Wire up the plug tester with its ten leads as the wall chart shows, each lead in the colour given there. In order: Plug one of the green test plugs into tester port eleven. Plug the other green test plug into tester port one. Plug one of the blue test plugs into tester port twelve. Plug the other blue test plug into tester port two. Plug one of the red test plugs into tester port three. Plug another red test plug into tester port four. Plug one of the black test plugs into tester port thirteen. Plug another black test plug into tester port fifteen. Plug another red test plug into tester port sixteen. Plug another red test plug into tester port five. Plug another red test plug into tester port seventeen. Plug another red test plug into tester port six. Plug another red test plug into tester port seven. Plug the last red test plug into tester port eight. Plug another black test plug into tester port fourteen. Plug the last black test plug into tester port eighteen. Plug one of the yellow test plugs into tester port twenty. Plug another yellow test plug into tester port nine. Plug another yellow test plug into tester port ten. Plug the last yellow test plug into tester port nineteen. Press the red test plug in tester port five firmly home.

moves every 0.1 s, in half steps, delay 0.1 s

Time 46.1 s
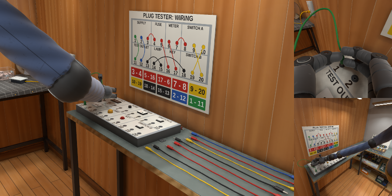C517 R448620640502533595600503497000t500488659i515504660m485512661e448556454

R498506500t500511494i500493496m500490495
R498510498t500511493i500492495
R496512499
R496512501t500511493m500489494
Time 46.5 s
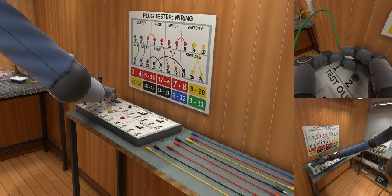C517 R448622640502532595600503497000t500488659i515503660m485512661e448556454

R498514500
R498516498e497502507
R496520499e497502507
R496522499
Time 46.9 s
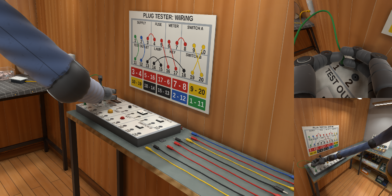C517 R448623640502532595600503497000t500488659i515503660m485512661e447556455

hold
hold
R498508498
R498502498
R498500498
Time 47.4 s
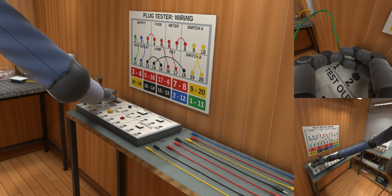C517 R448623640502533595600503497000t500488659i515503660m485512661e447557455

hold
hold
Rt500510494i500495496m500490495
Rt500503496i500503498m500497497
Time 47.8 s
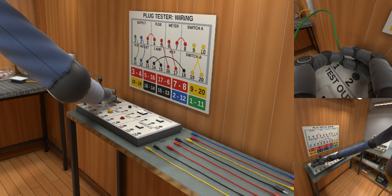C517 R448623640502533594600503497000t500488659i515503660m485512661e447557455

Rt500495500i500512500m500504499
Rt500492501i500514501m500507500
Rt500491501i500512501m500507500
Rt500493500
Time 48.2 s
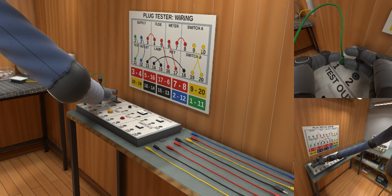C517 R448623640502533594600503497013t500481659i515516660m485517660e447557455

Rt500498499i500502500
Rt500501499
R498496500t500501500
R498496498
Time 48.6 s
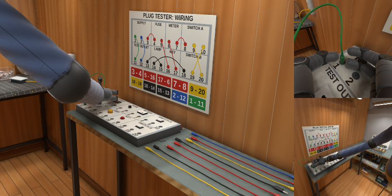C517 R448623640502533594600503497017t500479658i515519660m485519660e447557455

R498494492
R498490488t500501500
R496484482
R495478476
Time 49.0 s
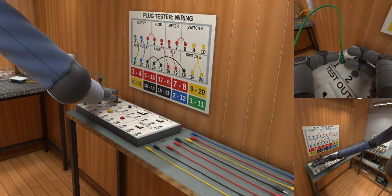C517 R448621637502533594600503497016t500480658i515519660m485519660e448556452

R491470463e518490460
R481460449e521488445
R483458444496510499500e514494440
R496464448487526496500e503502453
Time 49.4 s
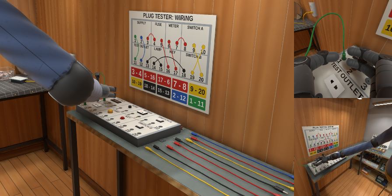C517 R446614626507535593600503491016t500480658i515518660m485519660e452555441

R509474455480538494500e494508473
R521480461474544495500e490512492
R526484466473546497500e488512511
R531484469471546500500e487510525
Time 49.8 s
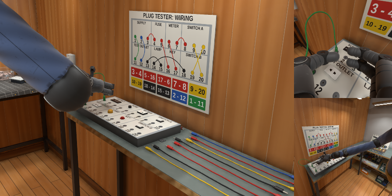C517 R451610618532548582594497466016t500480658i515518660m485519660e451557438

R534484469469546500500e484512534
R536486466470546502500e480516541
R538486466469546506500e469524547
R544486465467546511500
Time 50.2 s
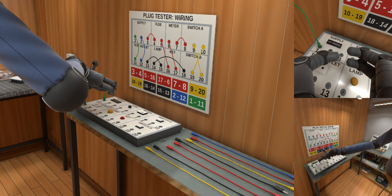C517 R459608610552564557579489440016t500480658i515518660m485519660e446560444

R550482465468546513500
R555486460466544515500
R562486455465540519500
R571488449464534524500
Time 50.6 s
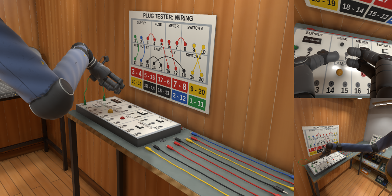C517 R471605600556579524560481423016t500480658i515518660m485519660e431570455

R580488443464524526500
R589490437465510528500
R595494434465490529500
R593498434469470527500
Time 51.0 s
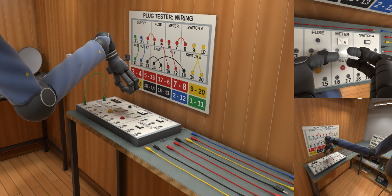C517 R489604586538592500561475425016t500480658i515518660m485519660e417575469

R587500437474452524500
R580502443477440519500
R572504451480432514500
R565504458482428512500
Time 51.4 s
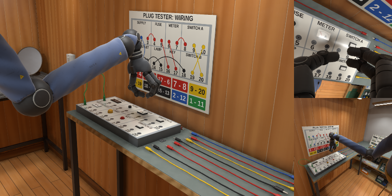C517 R506605574524597498589477460016t500480658i515518660m485519660e414574477

R558504462484426509500
R553504467487428507500
R549506468487428505500e531472520
R547504470489426504500e537468519
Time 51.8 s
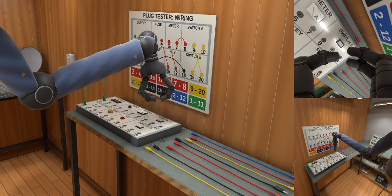C517 R518607567518598499597482514016t500480658i515518660m485519660e418570482

R543504473489426504500
R542504473489426504500
R540506476489426504500
R540504476488426502500
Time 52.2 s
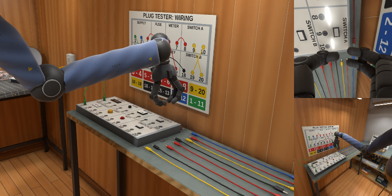C517 R528609561515599501576488564016t500480658i515518660m485519660e425564484

R538504476490426502500
R538504476490428500500
R536506476490428500500
R536504476490426500500e560464472
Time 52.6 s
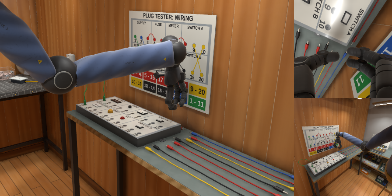C517 R536611556514599501532495595016t500480658i515518660m485519660e436557481

R536504478490426500500e551472467
R534506479491426498500e553472461
R534506479491426496500e556468454
R534508479493426495500e555466450
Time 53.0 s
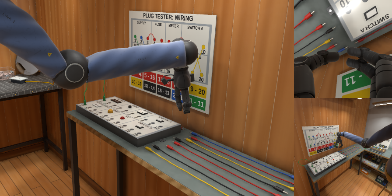C517 R546613551515599501471503596016t500480658i515518660m485519660e445552475

R535510483495430495500e559460447
R539516482495442495500e559458449
R536524487497462496500
R526528499500482498500
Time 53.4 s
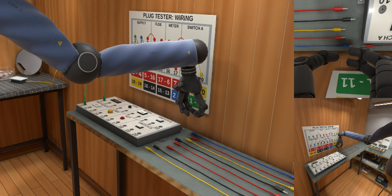C517 R553617548516599503440507580016t500480658i515518660m485519660e455544466

R513522505
R503508505
hold
hold
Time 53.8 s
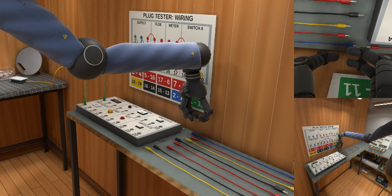C517 R556621548516599503439507579016t500480658i515518660m485519660e457542465

hold
hold
hold
R494494501
R494494501
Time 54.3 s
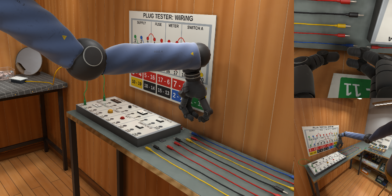C517 R555621548516599504439507579016t500480658i515518660m485519660e457543465

hold
hold
R498510500500500502500
R502526502498500502500
R505544503497498505500
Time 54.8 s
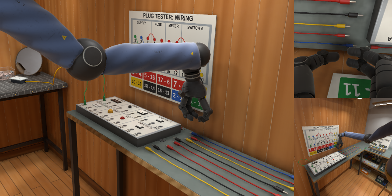C517 R555623548515599504439507579016t500480658i515518660m485519660e458542465

R507556503495496505500
R507556503495498505500
R502548502
R500532500500500500500
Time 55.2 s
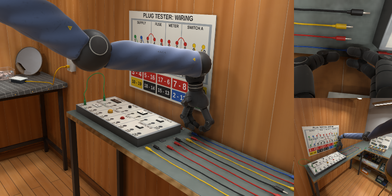C517 R557635549511599500437507578016t500480658i515518660m485519660e461535472

R497524496
R496508499
hold
hold
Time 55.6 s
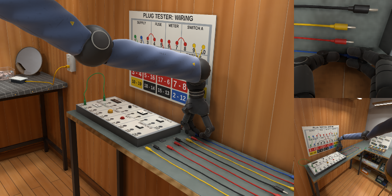C517 R558639549511599500437507578016t500480658i515518660m485519660e460535472

R496498501m500499500
hold
Rt500499501
Rm500500501
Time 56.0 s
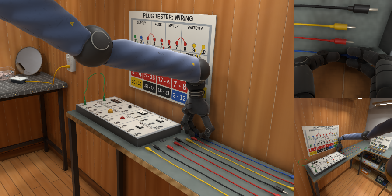C517 R558639549511599500437507578015t500480658i515518660m485518660e460535472

Ri500500501
R496498499
R496500501
hold
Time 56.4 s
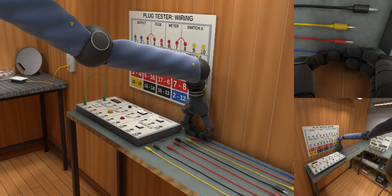C517 R558639549511599500437507578016t500480658i515518660m485518660e460534472

Ri500501501
R496500499
hold
R497500496i500502501m500501500
R505500487
R519500472
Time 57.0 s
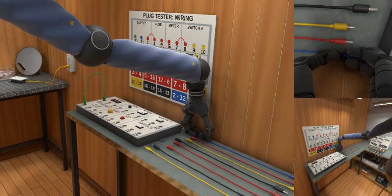C517 R558639548511599501437506578016t500480658i515519660m485519660e461534472

R532500455
R538500445
R541500441
R536500436
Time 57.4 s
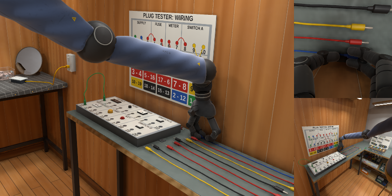C517 R565640540510599501437506578016t500481658i515519660m485519660e465529470

R519500431500498498500
R497500433t500498501
R472500440
R455500450i500500501
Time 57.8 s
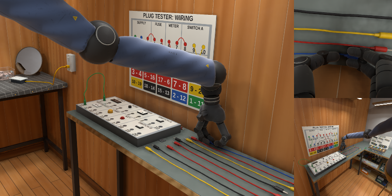C517 R569639527511599501437507577016t500480658i515519660m485519660e465535457

R451500459
R459500469t500499501
R474500485m500499500
R494502499i500501501
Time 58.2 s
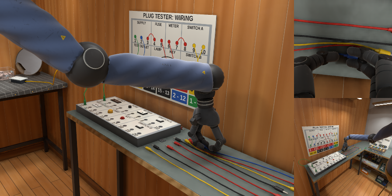C517 R561639519512599501437507577017t500479659i515518660m485519660e460545447

R511500512
R516500517
R509500513
R501500504t500500501
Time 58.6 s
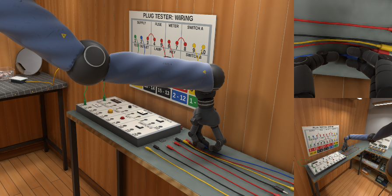C517 R563640521511599501437507577016t500479659i515518660m485518660e462541451

Ri500502502
Rm500501500
hold
hold
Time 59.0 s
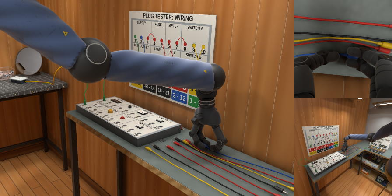C517 R563639521511599501437507577016t500480659i515518660m485518660e462541451

Ri500501501m500502499
Rm500504501
hold
Rm500504502
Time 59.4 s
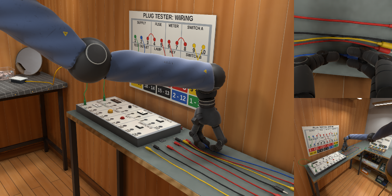C517 R563639521511599501437507577017t500480659i515518660m485521660e462541451

Rm500504502
Rm500504502
Rm500504502
Rm500504502
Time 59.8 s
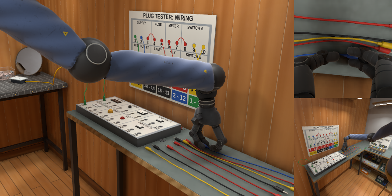C517 R563639521511599501437507577019t500480659i515518660m485524662e462541451

hold
hold
Rm500504501
hold
